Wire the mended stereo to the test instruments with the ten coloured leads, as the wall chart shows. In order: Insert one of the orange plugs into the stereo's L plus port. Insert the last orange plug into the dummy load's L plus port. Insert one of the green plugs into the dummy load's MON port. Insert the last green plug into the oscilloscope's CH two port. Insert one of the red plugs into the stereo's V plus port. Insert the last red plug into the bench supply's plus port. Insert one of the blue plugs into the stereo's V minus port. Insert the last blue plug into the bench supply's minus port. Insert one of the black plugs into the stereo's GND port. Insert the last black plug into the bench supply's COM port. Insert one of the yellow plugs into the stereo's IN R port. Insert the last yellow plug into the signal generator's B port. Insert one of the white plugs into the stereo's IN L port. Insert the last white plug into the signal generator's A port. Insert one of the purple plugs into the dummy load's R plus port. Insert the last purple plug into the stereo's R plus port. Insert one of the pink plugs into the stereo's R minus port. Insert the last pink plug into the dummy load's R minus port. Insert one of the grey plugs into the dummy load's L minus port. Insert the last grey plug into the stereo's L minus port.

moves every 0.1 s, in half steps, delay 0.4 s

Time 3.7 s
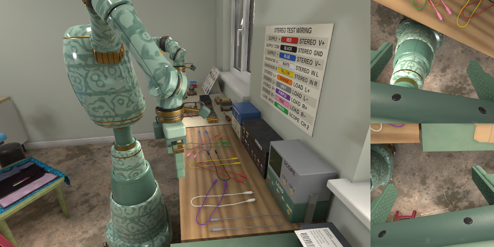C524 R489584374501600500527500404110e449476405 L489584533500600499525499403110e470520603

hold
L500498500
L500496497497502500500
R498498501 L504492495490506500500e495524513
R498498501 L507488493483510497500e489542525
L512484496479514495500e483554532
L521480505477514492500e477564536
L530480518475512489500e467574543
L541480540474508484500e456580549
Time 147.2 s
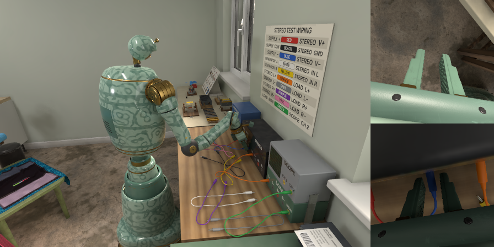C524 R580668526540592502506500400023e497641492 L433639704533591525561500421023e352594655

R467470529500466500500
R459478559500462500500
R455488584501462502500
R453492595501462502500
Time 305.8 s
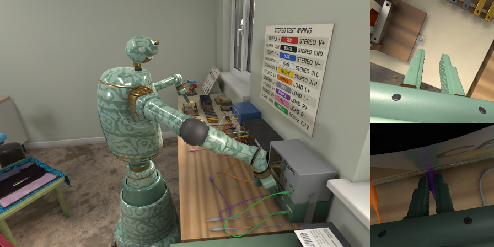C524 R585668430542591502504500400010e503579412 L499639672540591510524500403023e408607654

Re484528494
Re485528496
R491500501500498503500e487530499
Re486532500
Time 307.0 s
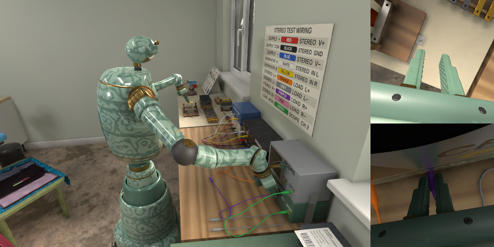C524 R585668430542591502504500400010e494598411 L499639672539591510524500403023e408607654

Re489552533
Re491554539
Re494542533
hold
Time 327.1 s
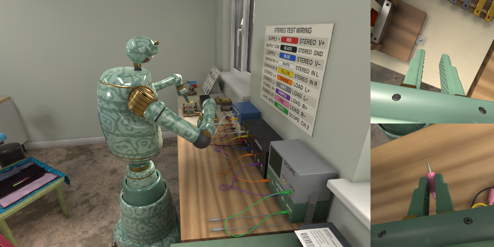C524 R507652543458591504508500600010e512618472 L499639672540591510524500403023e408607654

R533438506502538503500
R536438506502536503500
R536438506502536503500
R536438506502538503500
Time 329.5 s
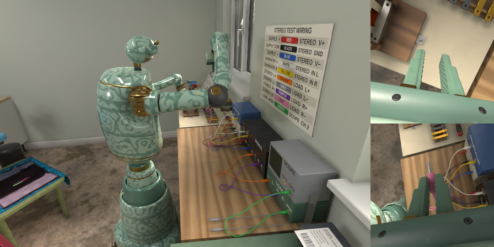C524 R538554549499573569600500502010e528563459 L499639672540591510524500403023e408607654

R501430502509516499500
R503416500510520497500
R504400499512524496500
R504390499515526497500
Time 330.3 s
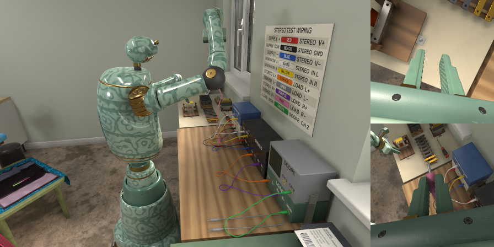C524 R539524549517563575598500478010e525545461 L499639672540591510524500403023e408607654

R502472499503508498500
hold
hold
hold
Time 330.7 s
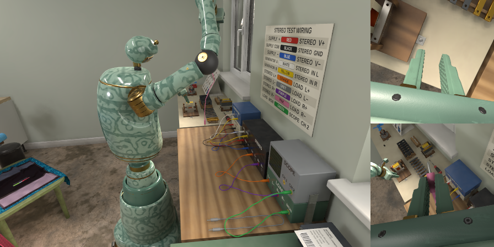C524 R540503550532556576592500461010e519530464 L499639672540591510524500403023e408607654

hold
hold
hold
hold
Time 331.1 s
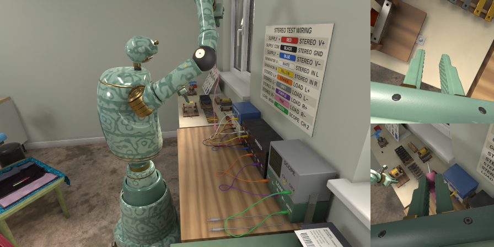C524 R540499550536554576591500458010e517528465 L499639672540591510524500403023e408607654

hold
hold
hold
hold
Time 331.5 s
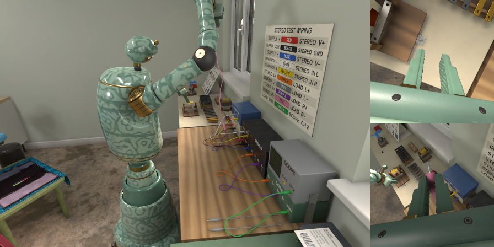C524 R540499550536554576591500458010e517528465 L499639672540591510524500403023e408607654

R499498498
hold
hold
hold
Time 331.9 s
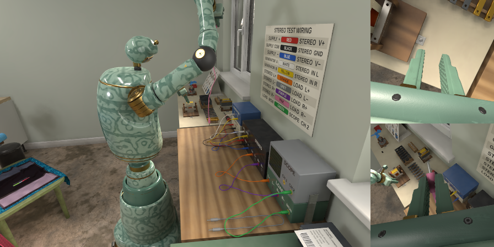C524 R540499550535554576591500458010e517528465 L499639672540591510524500403023e408607654

hold
hold
hold
hold
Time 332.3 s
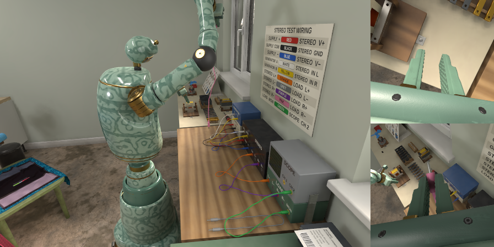C524 R540499550535554576591500458010e517528465 L499639672540591510524500403023e408607654

hold
hold
hold
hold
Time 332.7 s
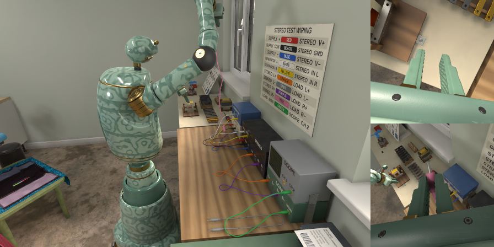C524 R540499550535554576591500458010e517528465 L499639672540591510524500403023e408607654

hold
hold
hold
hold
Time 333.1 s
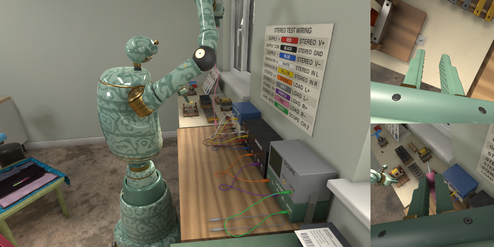C524 R540499550535554576591500458010e517528465 L499639672540591510524500403023e408607654

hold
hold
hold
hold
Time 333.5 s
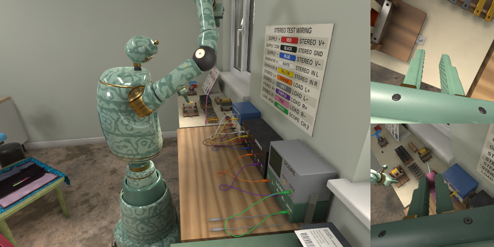C524 R540499550535554576591500458010e517528465 L499639672540591510524500403023e408607654

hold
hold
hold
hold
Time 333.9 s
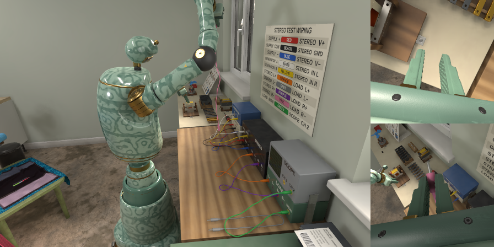C524 R540499550535554576591500458010e517528465 L499639672540591510524500403023e408607654

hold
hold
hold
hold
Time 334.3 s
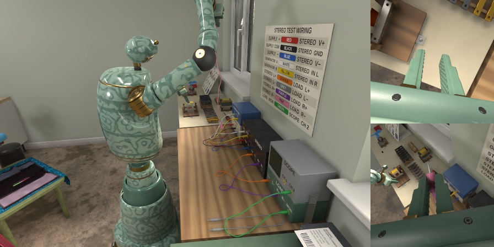C524 R540499550535554576591500458010e517528465 L499639672540591510524500403023e408607654

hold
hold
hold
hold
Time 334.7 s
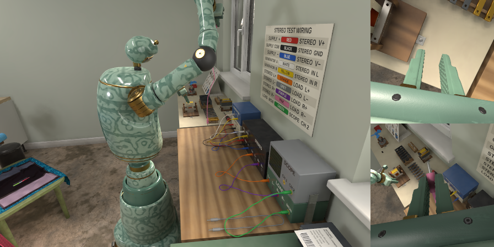C524 R540499550535554576591500458010e517528465 L499639672540591510524500403023e408607654

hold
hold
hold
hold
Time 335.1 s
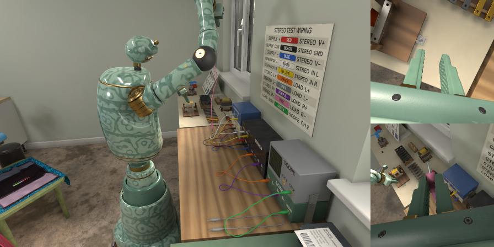C524 R540499550535554576591500458010e517528465 L499639672540591510524500403023e408607654

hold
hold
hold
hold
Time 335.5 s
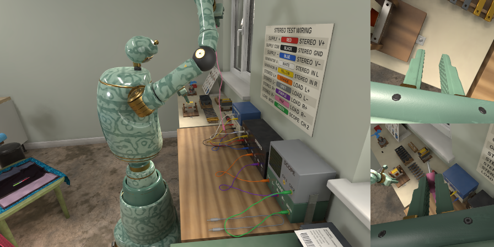C524 R540499550535554576591500458010e517528465 L499639672540591510524500403023e408607654

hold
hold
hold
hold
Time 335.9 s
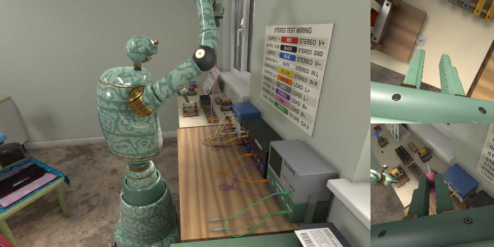C524 R540499550535554576591500458010e517528465 L499639672540591510524500403023e408607654

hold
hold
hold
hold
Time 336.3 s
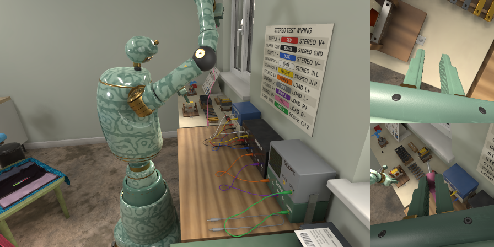C524 R540499550535554576591500458010e517528465 L499639672540591510524500403023e408607654

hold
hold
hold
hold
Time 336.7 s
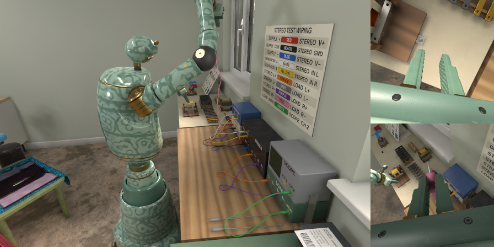C524 R540499550535554576591500458010e517528465 L499639672540591510524500403023e408607654

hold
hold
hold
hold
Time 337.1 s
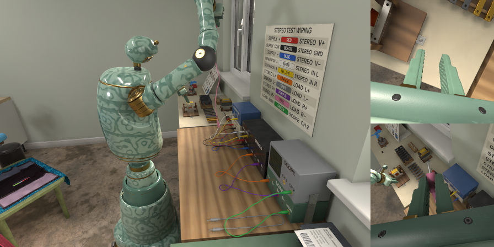C524 R540499550535554576591500458010e517528465 L499639672540591510524500403023e408607654

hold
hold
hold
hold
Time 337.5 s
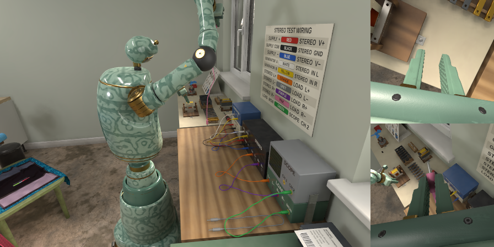C524 R540499550535554576591500458010e517528465 L499639672540591510524500403023e408607654

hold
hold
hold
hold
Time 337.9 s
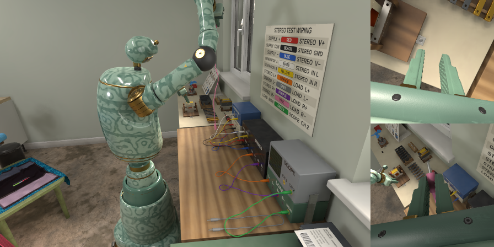C524 R540499550535554576591500458010e517528465 L499639672540591510524500403023e408607654

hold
B500500498
B500500486
B500500468
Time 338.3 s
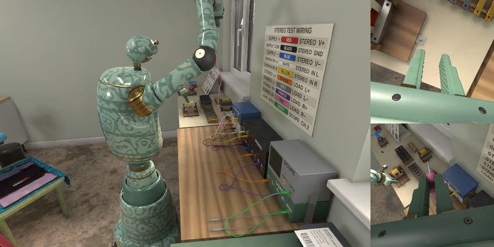C524 R540499550535554576591500458010e517528465 L499639672540591510524500403023e408607654

B499500453
B499501447
B499501451
B499500465
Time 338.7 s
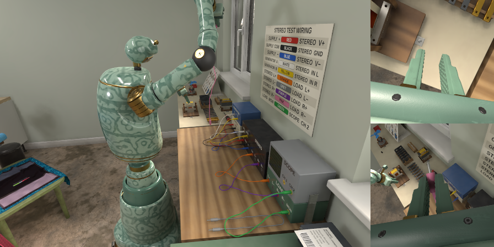C524 R540499548537554575590500456010e516528464 L501639671540591509523500403023e410607654

B500500484
hold
hold
hold
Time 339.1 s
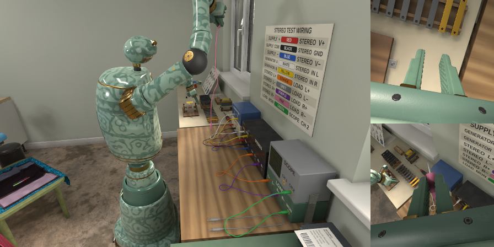C524 R542499530547554570583500444010e506528450 L521639657541591503508500400023e429607654

hold
hold
hold
hold
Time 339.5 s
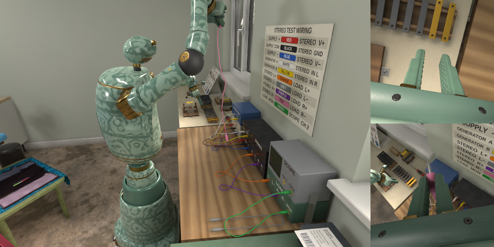C524 R543499527549554568581500442010e504528448 L525639655541591502506500400023e432607654

hold
hold
hold
hold
